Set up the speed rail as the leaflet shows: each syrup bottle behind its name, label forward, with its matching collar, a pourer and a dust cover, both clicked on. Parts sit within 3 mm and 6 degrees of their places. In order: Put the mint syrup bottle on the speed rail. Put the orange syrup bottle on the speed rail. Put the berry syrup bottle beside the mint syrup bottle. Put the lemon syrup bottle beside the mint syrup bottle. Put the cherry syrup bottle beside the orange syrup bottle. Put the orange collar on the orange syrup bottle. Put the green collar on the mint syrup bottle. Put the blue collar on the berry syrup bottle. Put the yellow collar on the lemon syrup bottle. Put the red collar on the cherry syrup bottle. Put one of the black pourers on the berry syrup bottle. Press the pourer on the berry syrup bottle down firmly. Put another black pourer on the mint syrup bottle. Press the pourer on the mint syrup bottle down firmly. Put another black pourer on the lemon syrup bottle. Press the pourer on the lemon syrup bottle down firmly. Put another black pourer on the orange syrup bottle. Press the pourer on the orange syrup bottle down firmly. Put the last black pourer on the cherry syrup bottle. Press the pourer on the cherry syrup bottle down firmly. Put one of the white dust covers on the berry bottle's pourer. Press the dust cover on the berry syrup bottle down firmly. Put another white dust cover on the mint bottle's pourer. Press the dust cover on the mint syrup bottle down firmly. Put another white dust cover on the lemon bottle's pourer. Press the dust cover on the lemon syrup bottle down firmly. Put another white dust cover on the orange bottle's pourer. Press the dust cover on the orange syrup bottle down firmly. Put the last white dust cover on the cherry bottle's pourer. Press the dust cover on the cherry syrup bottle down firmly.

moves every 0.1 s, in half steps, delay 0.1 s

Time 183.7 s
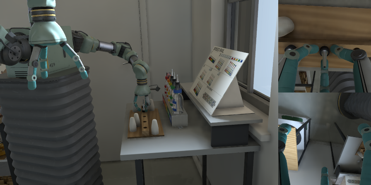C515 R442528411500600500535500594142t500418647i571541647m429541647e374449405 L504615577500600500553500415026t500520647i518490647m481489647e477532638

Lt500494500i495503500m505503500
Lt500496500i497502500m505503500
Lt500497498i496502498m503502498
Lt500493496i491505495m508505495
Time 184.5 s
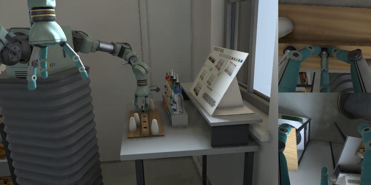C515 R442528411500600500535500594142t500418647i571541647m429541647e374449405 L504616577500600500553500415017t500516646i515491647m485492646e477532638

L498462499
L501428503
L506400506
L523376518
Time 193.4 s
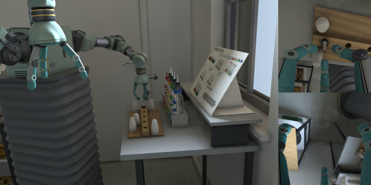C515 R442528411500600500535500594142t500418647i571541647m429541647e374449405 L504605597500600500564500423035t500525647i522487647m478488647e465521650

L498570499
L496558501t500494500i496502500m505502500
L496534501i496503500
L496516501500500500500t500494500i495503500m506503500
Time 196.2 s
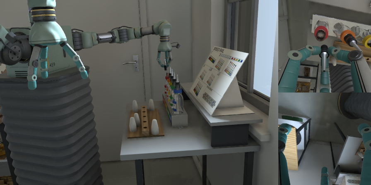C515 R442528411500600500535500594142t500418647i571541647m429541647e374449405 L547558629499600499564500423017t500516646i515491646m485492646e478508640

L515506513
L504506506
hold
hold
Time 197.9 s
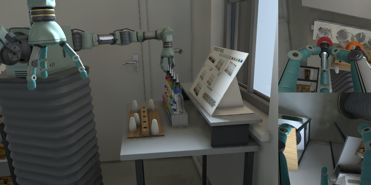C515 R442528411500600500535500594142t500418647i571541647m429541647e374449405 L550569631500600500564500423017t500516646i515491646m485492646e479512639

Lt500501500i501500500m499500500
Lt500502500i501499500m498499500
Lt500503500i502498500m497499500
Lt500504500i503498500m497498500
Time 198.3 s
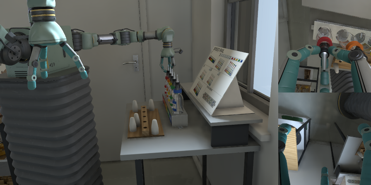C515 R442528411500600500535500594142t500418647i571541647m429541647e374449405 L550570631500600500564500423021t500518647i516490646m483491647e479512639

Lt500512500i510494500m490494500
Lt500515500i513493500m488493500
Lm490494500
Lt500506500
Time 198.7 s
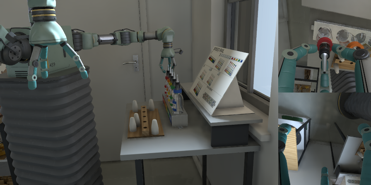C515 R442528411500600500535500594142t500418647i571541647m429541647e374449405 L550570631500600500564500423046t500531647i526484646m474485647e479512639

L496496499
hold
L496500499
L496512499
L496528499
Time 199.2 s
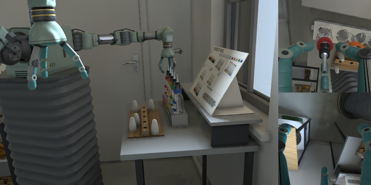C515 R442528411500600500535500594142t500418647i571541647m429541647e374449405 L550570631500600500564500423054t500535647i530482646m470483647e479513639

L496548499
L496562499
L498564499
L498558499
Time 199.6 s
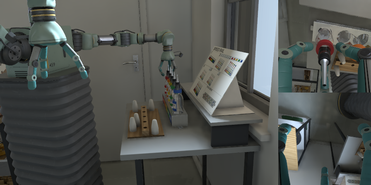C515 R442528411500600500535500594142t500418647i571541647m429541647e374449405 L550578631500600500564500423054t500535647i530482646m470483647e479516639

L498550499
L496542499
L494534498
hold
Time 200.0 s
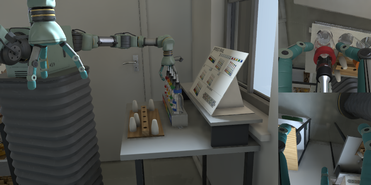C515 R441528410500600500535500594142t500418647i571541647m429541647e374449405 L550583631501600499564499423054t500535647i530482646m470483647e480518638

hold
hold
hold
hold
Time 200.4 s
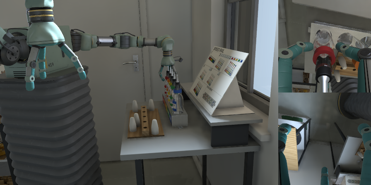C515 R441528410500600500535499594142t500418647i571541647m429541647e375449405 L550583631501600499564499424054t500535647i530482646m470483647e480518638

hold
L497514503
L497492503
L497456503
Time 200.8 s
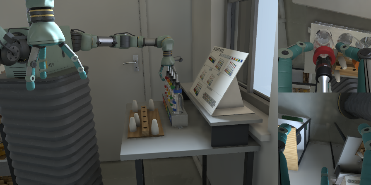C515 R441528410500600500535500594142t500418647i571541647m429541647e375449405 L550583631501600499564499424054t500535647i530482646m470483647e480518638

L496414501
L491368495
L484340484t500497500i497502500m502501500
L473334466500502500500t500496499i496502499m504502499
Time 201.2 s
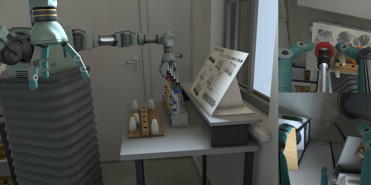C515 R443528411500600500535500594142t500418647i571541647m429541647e374449405 L550571631500600500564500423054t500535647i530482646m470483647e479511640

L462344443500506500500t500498500i498501500m502501500
L448374415500512500500t500496499i496502499m505503499
L435412392500516500500t500500501i500500501m500500501
L422456373500520500500t500501500m499500500
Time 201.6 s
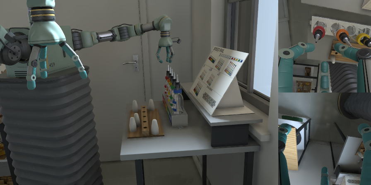C515 R442528411500600500535500594142t500418647i571541647m429541647e374449405 L544548622501600500561499421045t500530646i526484646m474485646e477503641

L414494364499520502500
L409526360499520502500
L411546361499520502500
L413562362499520502500
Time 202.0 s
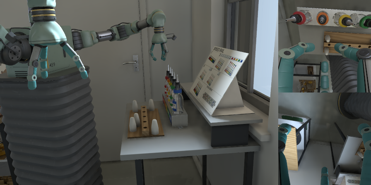C515 R442528411500600500535500594142t500418647i571541647m429541647e374449405 L532547601501600500553500415048t500532646i528484647m472484646e476505642

L416570365499520502500
L418578367497520501500
L421582370498520499500
L420584372498522499500
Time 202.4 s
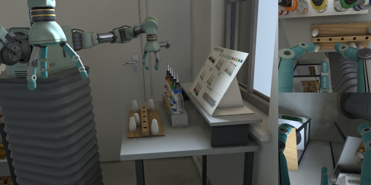C515 R442528411500600500535500594142t500418647i571541647m429541647e374449405 L519558580500600501543500410048t500532646i528484647m472484646e481511637

L421586375498522499500
L421588375497522501500
L423592377497520501500
L425594378499520502500
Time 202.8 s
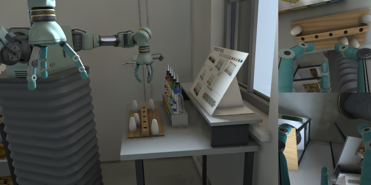C515 R442528411500600500535500594142t500418647i571541647m429541647e374449405 L507572560500600500532500405048t500532646i528484647m472484646e489520626

L426596381500520500500
L427594383500520500500
L431592391498520499500
L439582406498518499500
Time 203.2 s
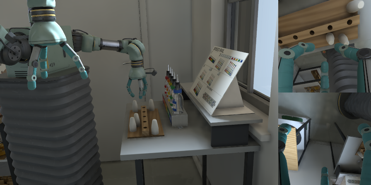C515 R442528411500600500535500594142t500418647i571541647m429541647e374449405 L496587541500600501522501402048t500532646i528484647m472484646e496531609

L450574422498514499500
L465560448
L478550470
L491532489
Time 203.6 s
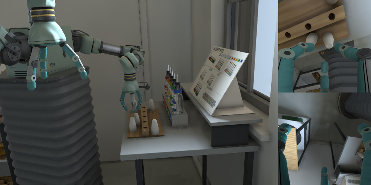C515 R442528410500600500535500594142t500418647i571541647m429541647e374449405 L489599529500600500515500401048t500532646i528484647m472484646e497539598

hold
hold
hold
hold
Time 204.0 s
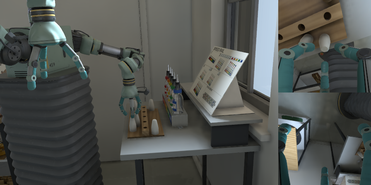C515 R442528410500600500535500594142t500418647i571541647m429541647e374449405 L488602528500600500514500401048t500532646i528484647m472484646e497541598

hold
L497498501
L497504501
L497518501
L497536501
L497558501
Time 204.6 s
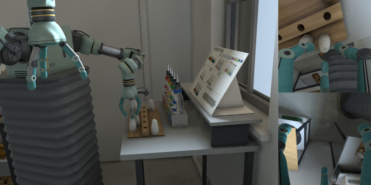C515 R442528410500600500535500594142t500418647i571541647m429541647e374449405 L488604528500600500514500401048t500532646i528484647m472484646e496542598

L497570501
L497574501
L499566502
L499554504
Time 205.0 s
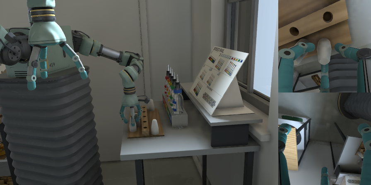C515 R442528410500600500535500594142t500418647i571541647m429541647e374449405 L488615528500600500514500401048t500532646i528484647m472484646e494548598

L499536504t500496500i495503499m504502500
L499520504
Lt500496500i495503500m504502500
Lt500496500i496502500m504502500
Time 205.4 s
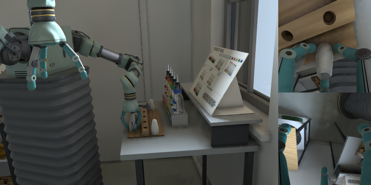C515 R442528410500600500535500594142t500418647i571541647m429541647e374449405 L488620528500600500514500401039t500528646i523486646m476486646e492551598

Lt500496500i497502500m504502500
Lt500496500i496503500m504502500
Lt500496500i496503500m504502500
Lt500501500i501500500m504502500
Lt500497499i495503498m504502498
